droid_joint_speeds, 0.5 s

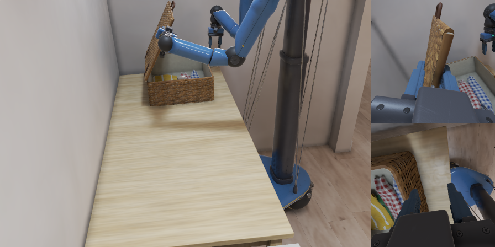R joints 68 -7 117 4 -109 24, 213 -497 185, 7 0 -100, -100 0 -7, 51. L joints -12 19 90 85 -81 -100, 525 -107 424, -4 -100 -3, -87 5 -48, 30. Torso joints 831. Base. Camera 558 1657 926, -5 -86 -52, -99 9 -6

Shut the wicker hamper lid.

[0.00, 0.00, 0.00, 0.00, 0.00, 0.00, 0.46, -0.04, -0.17, 0.18, -0.08, -0.10, -0.28, 0.68, 0.000, 0.000, 0.000, 0.000]
